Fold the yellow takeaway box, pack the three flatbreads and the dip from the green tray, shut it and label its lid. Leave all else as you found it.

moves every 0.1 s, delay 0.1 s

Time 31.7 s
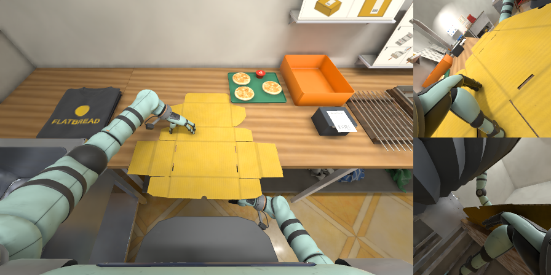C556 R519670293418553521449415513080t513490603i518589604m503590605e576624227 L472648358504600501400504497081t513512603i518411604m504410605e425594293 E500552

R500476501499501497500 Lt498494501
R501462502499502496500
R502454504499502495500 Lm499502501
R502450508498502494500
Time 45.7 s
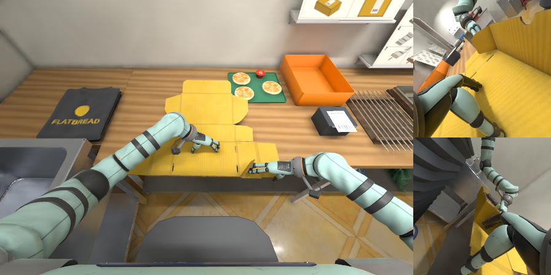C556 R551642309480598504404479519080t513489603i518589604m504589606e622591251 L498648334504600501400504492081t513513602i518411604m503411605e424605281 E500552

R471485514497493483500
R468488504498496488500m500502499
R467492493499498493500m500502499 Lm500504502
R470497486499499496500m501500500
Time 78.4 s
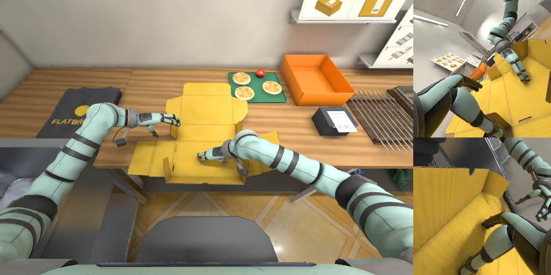C556 R506648323498598521400496506080t513488603i518585605m504590605e593603278 L458623337538591517416542465081t513510603i518411604m504410605e395604257 E500552

L456506456500485499500
Rt506516504 L463512454500484499500e489503425
L471519451500483499500e504506421
L480527448501482499500
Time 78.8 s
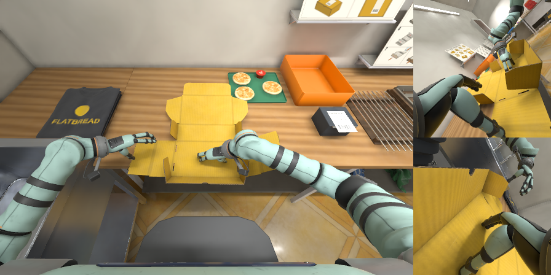C556 R506648323497598521400496506080t512488603i518585605m504590605e593603278 L441628316534590526428543446081t513510603i518411604m504410605e391605225 E500552

L486532447501481498500
L488534448501481498500
L489535453502483498500e548497432
L491539465503486497500e548500453
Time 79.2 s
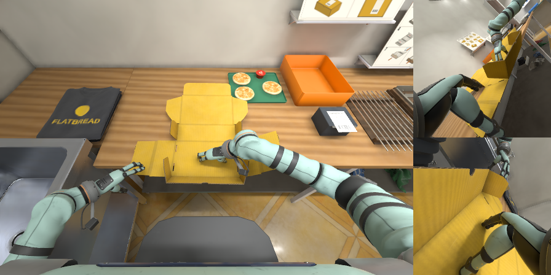C556 R506648323498598521400496506080t512488603i517585605m504590605e593603279 L435642294529588538447548430081t513510603i518411604m504410605e408606192 E500552

L493543478505491496500e543506477
Rt507515504 L495548493507496495500e536516500
L497544503507499496500
Rt508515504 L499524505504500498500
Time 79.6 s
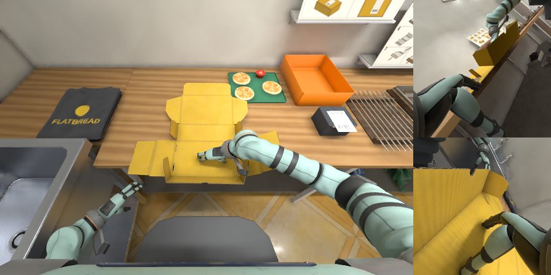C556 R506648323498598521400496506080t512488603i517585605m504590605e593603279 L433661289531581549457558431081t513510603i518411604m504410605e424611189 E500552

L500506502
hold
hold
L501503514501500499500
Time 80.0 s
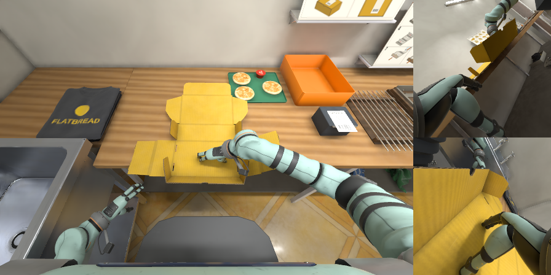C556 R506648323497598521400496506080t512488603i517585605m504590605e593603279 L433663289532581550457559432081t513510603i518411604m504410605e425612190 E500552

Ri502488502 L501507527502500498500
L501504530502500499500
L501498527
L501491520501500500500
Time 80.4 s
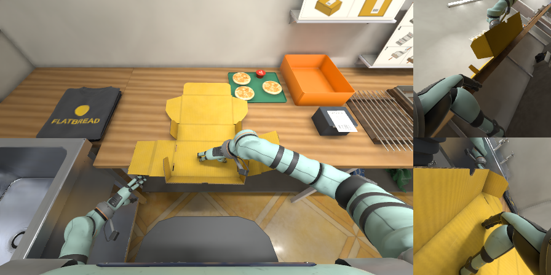C556 R506648323497598521400496506080t512488603i517585605m504590605e593603278 L433664300533578552458562434081t513510603i518411604m504410605e423617200 E500552

L500484514501501499500
Ri503489502 L500476509502501498500m499500500
L501470506503501498500
L503466507503503498500
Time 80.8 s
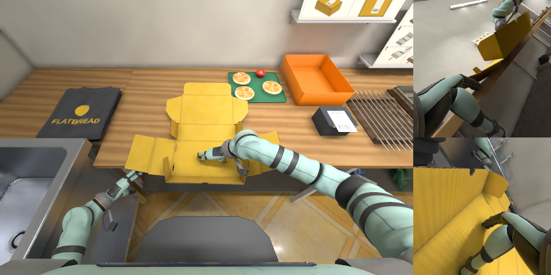C556 R506648323497598521400496506080t512488603i517585605m504590605e593603278 L433655305536576554458565437081t513510603i518411604m503411605e420616200 E500552

Rt508515503 L505464509504506497500
L508462512504510497500
L512462514504514497500
Rt508515504 L517465516504518496500m500499500
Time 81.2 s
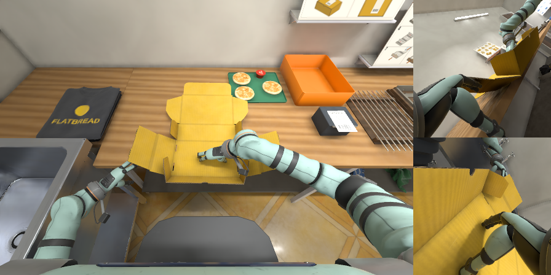C556 R506648323498598521400496506080t513487602i518585605m504590605e593603279 L437639309546571552452570447081t513510603i517412605m503411605e410614205 E500552

Rt508514503 L523468518504522495500
L527474517504523495500i501497499
L530479515503520495500
L529484513501515497500i501497499
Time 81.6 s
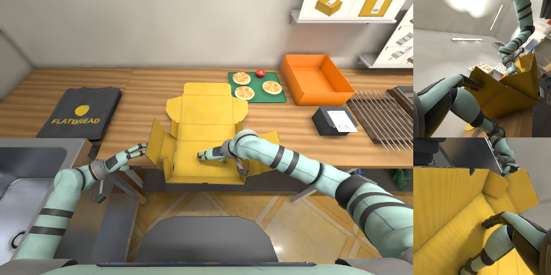C556 R506648323498598521400496506080t513487602i518585605m504590605e593603278 L449627315566565538444576468081t513511603i518412605m503410605e402614222 E500552

L524487510500510500500i501497499
L509490506499505503500
L491492503497500506500
Rt507513503 L470494500495497510500
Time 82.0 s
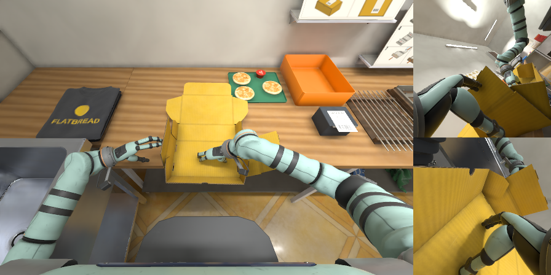C556 R506648323498598521400497506080t513488603i518586605m504590605e593603278 L452623318566568531438573471081t513511603i518410604m503410605e398612229 E500552

L456494499493496513500i500499500
L451493500492497517500
L453490502491500520500
L460483505490504522500i499500500
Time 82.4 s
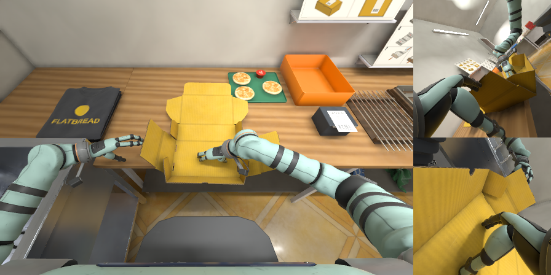C556 R506648323498598521400496506080t513488602i518586605m504590605e593603279 L432620317546585524424552461081t513511603i518410604m503410605e383597229 E500552

L467478507490506522500i499501500
L481484505493504514500
L494494503497501505500
Rt506514503
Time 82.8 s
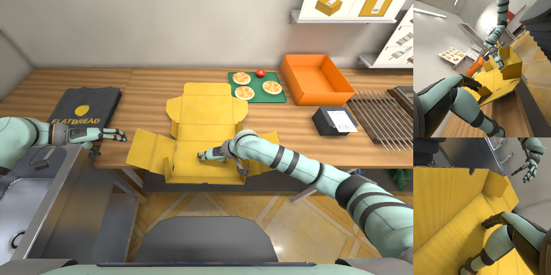C556 R506648323498598521400496506080t513488602i518586605m504590605e593603278 L421615318528595512413531462081t513511603i517411604m503410605e374583236 E500552

hold
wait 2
L502499501
L503499501
hold
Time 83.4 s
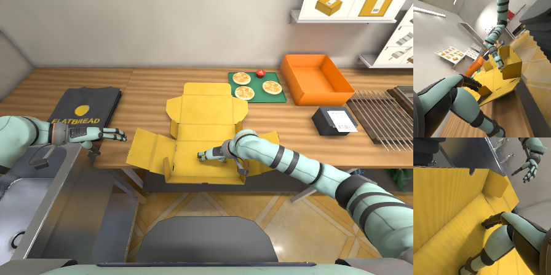C556 R506648323498598521400496506080t513488602i518586605m504590605e593603278 L422615318528595513413531462081t513511603i517411604m503410605e374583236 E500552

hold
hold
hold
hold
hold
hold
Rt506514503i501488502
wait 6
Rt506514503
Ri502488503 L503499502500501501500t500493502i500506502m500503500
L518494510499508504500t500487502i500513502m500508500
Rt505514503 L535489520497515508500t500483501i500516501m500512500
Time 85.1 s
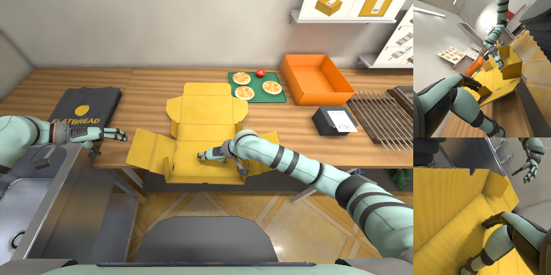C556 R506648323498598521400497506080t512488602i517586605m504590605e593603279 L423615319527595512412530464081t513508604i517413605m503411605e374582241 E500552

L543490527497517510500m500512500
L544494529497515510500t499490500i500510500m500512500
L542500530497513508500t499495500i500505500m500512500
L541505530498511507500t500495500i500505500m500505500
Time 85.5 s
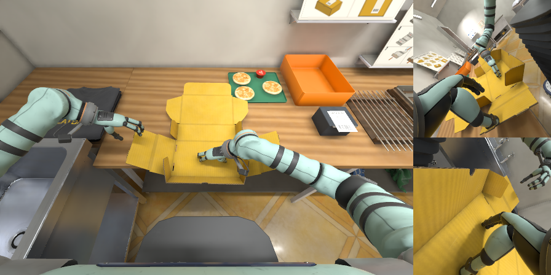C556 R506648323498598521400497506080t512488603i517586605m504590605e593603278 L440612330515599502402516485052t513492605i517429605m503426605e382580267 E500552

L541509531499509507500i500503500m500505500
L541510531498508507500t500496500m500501500
L541511531498508507500t501485498i500510499m500506499
L539511530499508507500t500498500i500502500m500501500
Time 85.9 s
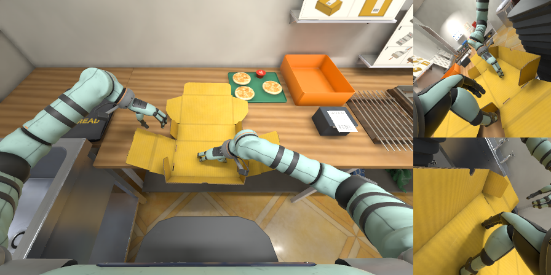C556 R506648323498598521400497506080t512488603i517586605m504590605e593603278 L457616343505600496400505499043t513488605i517433605m503432605e399580288 E500552

L526507519500505504500t500502500i500499500m500501500
Ri502488502
Rt504513503 L501499500501500500500
L499499500
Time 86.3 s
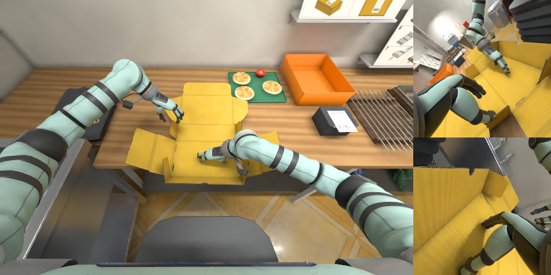C556 R506648322498598521400497506080t513488603i518586605m504590605e593603278 L466619350500600495400500505040t513487604i517434605m503433605e407580294 E500552

hold
hold
hold
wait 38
L499513501500502500500
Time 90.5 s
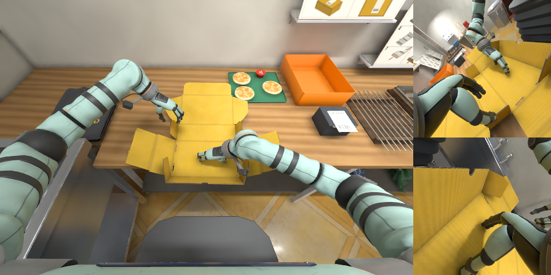C556 R506648323498598521400496506080t513488602i518585605m504590605e593603278 L466619350500600495400500505042t513487604i517434605m503433605e407580294 E500552

L497525501500503500500
L497526500500502500500
L499521500500502500500
L500518500
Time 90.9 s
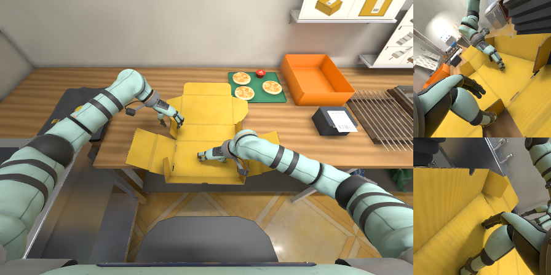C556 R506648323498598521400496506080t512488602i518585605m504590605e593603278 L465629350500600495400500509042t513487604i517434605m503433605e410584293 E500552

L500516500
L500509500
hold
hold
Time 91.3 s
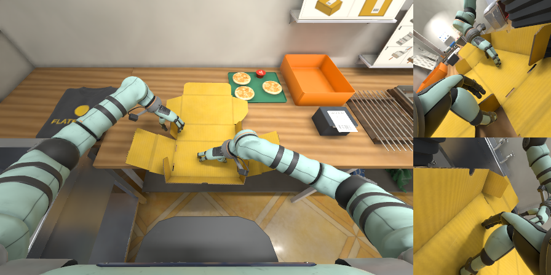C556 R506648323498598521400496506080t512488602i518585605m504590605e593603278 L465634350500600495400500509042t513487604i517434605m503433605e411586292 E500552

hold
hold
hold
L499499500
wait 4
Ri501489502
Lt500496500i500504500m500505500
Lt500495500i500505500
